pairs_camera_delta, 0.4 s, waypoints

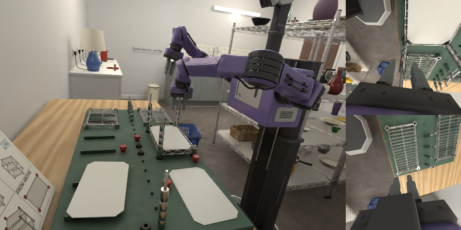R -24 -235 1148, -29 92 25, -91 -19 -36, 20. L 26 -40 979, -12 73 68, -99 -6 -12, 40. Base. Camera 407, 10 -94 -32

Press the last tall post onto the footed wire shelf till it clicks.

R: position x=+0 y=+0 z=+0 | L: position x=+11 y=-71 z=-57 rotation rx=-0.4 ry=-0.5 rz=-0.4 | base forward=+0 left=+0 turn_left=+0.0
